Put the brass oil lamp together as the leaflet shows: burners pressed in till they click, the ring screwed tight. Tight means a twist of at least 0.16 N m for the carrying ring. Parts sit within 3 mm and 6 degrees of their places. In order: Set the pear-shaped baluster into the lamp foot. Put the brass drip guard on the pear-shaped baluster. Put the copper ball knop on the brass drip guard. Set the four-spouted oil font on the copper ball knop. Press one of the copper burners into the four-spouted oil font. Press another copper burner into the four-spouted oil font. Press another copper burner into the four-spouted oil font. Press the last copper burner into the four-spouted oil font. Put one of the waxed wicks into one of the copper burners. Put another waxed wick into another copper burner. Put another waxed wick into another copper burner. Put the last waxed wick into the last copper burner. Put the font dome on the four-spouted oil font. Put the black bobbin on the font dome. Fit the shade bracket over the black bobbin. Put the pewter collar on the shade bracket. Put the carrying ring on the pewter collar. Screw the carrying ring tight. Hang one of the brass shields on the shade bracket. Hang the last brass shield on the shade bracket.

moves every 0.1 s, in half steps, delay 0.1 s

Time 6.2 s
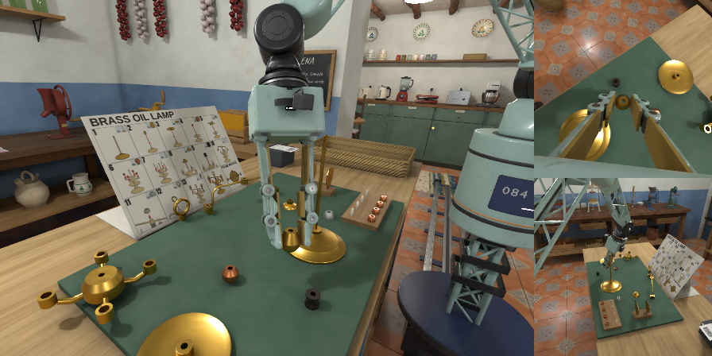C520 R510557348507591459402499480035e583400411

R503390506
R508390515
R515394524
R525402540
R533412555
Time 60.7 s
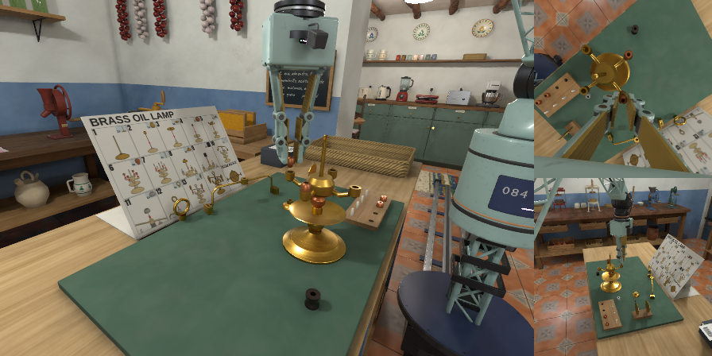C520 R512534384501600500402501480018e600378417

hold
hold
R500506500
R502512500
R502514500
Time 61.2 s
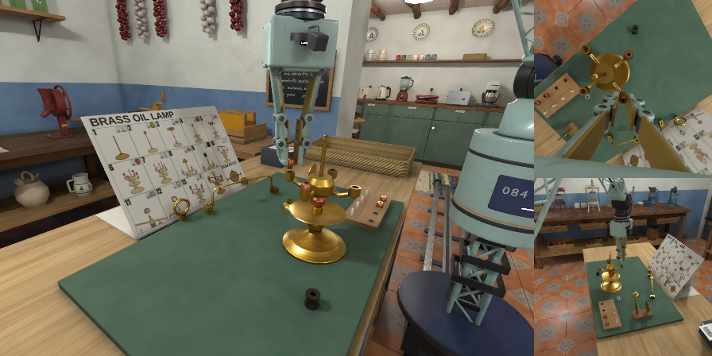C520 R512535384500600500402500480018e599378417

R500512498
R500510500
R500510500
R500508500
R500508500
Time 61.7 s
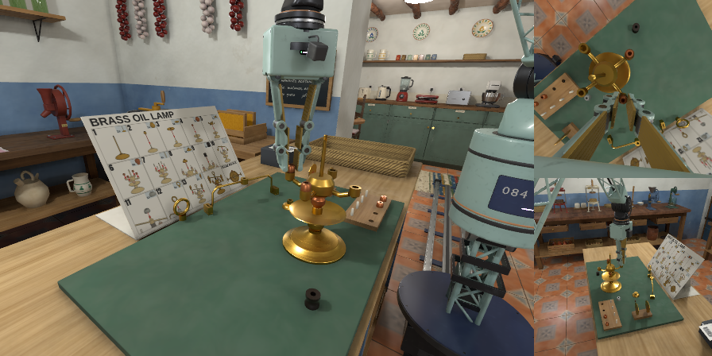C520 R512538384500600500402500480018e598380416

R500510500
R502510500
hold
R502506500
R502502500
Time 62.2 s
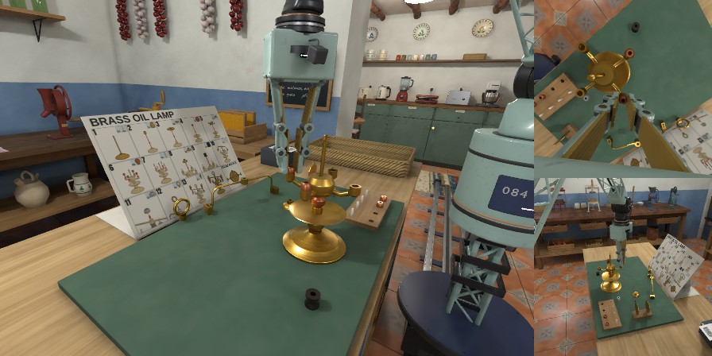C520 R512540385500600500402500480018e598380416

R502498500
hold
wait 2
R500500498500500500514
R500500500500500500511
hold
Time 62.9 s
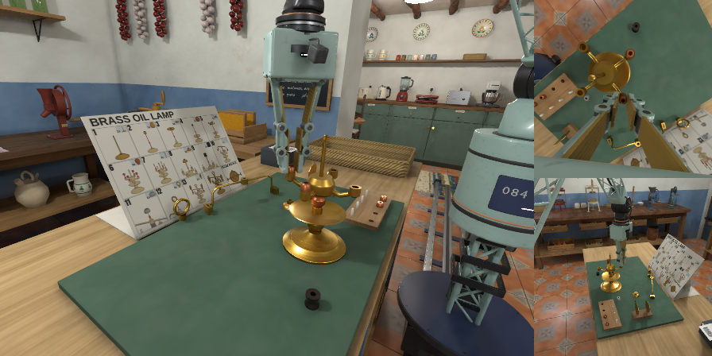C520 R512539385500600500402500480018e598380416

R500500500
hold
hold
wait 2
R500486500
R504472503
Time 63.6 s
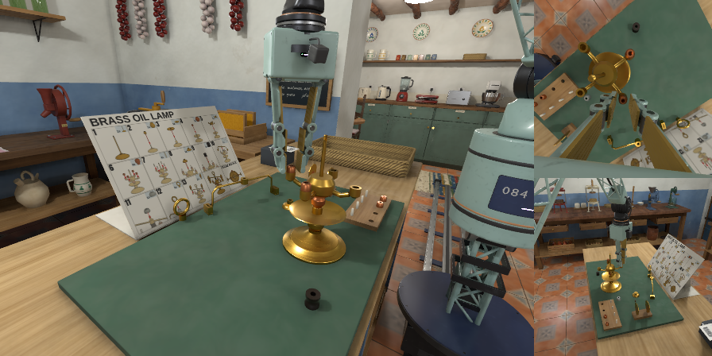C520 R512539384500600500402500480029e598380416

R521452511
R543446522
R572468534
R591498545
R598520548
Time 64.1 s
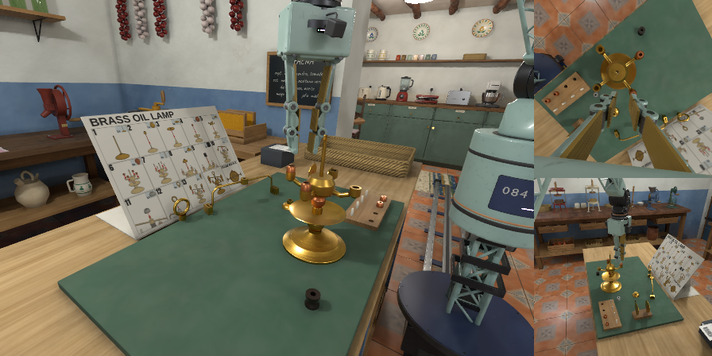C520 R519529388499600500402499480029e608370420

R600522550501500496503
R600522550
R598524550
R600522548
R598522548
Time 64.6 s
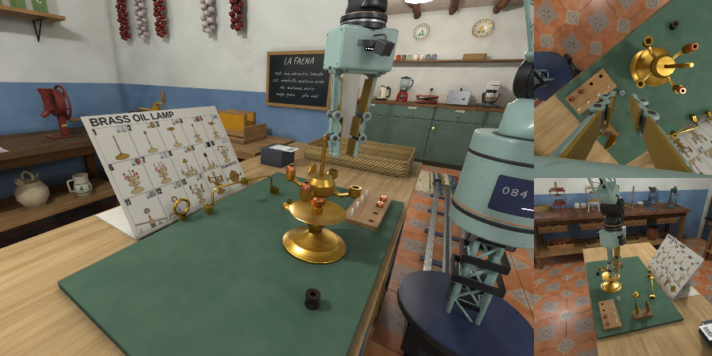C520 R547535402499600499402499480032e619359427

R598526550503500496500
R596532548
R591546545
R579558539
R557578528
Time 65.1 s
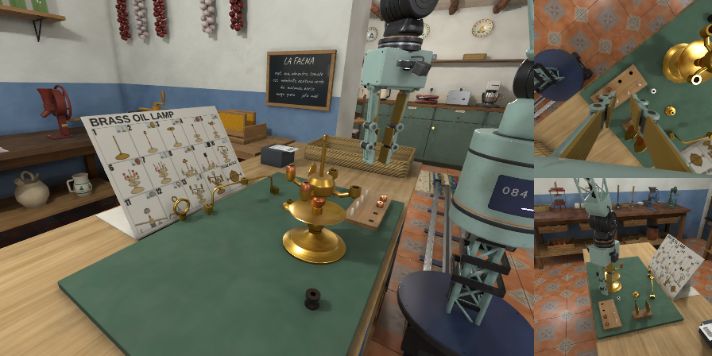C520 R572543414498600499402498480032e626354431

R534592517
R513590506
R504570503
R500544500
R500526500
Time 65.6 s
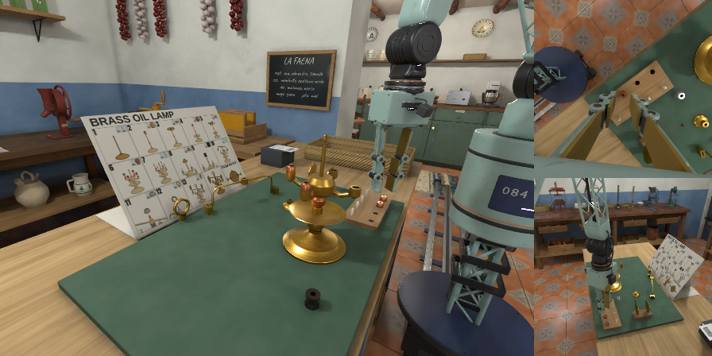C520 R581564419500600500402500480032e610366428

hold
R500502500
hold
hold
R500508500
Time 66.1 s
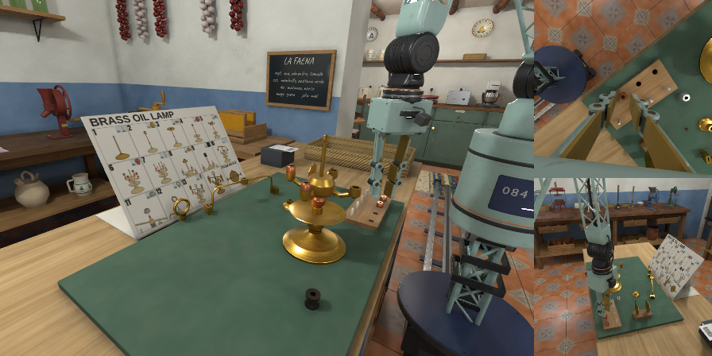C520 R581568419500600500402500480032e607368427

R500516500
R500524500
R500528500
R500526498
R500520498
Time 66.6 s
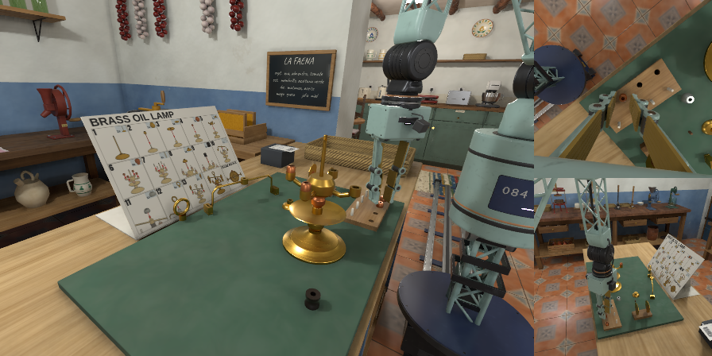C520 R581572419500600500402500480032e603372425

R500510500
hold
hold
R502498500500500500477
hold
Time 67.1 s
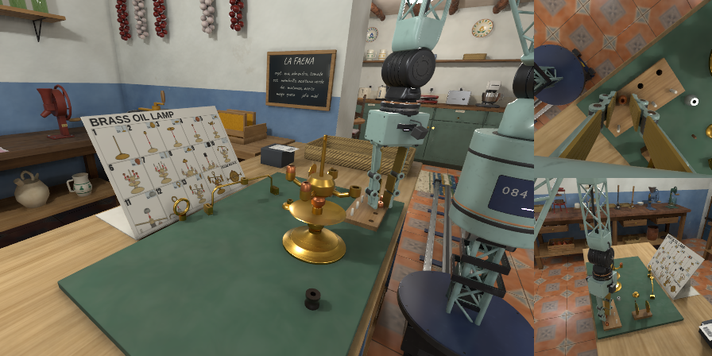C520 R581575419500600500402500480032e601374425

hold
hold
hold
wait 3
R500488500
R500476500
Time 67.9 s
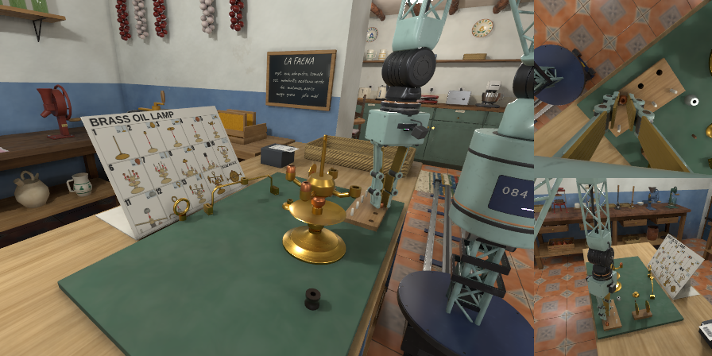C520 R581575419500600500402500480018e601374425

R500458500
R495448495
R481442473
R463444448
R449448432
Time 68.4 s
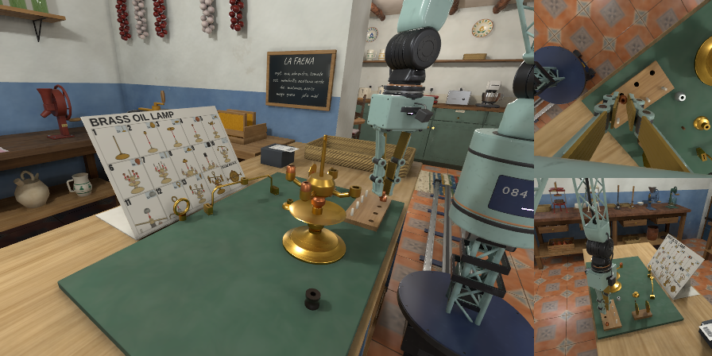C520 R580564417500600500402500480018e610366426

R445452428
R444454424
R444454422
R442452423
R444454426
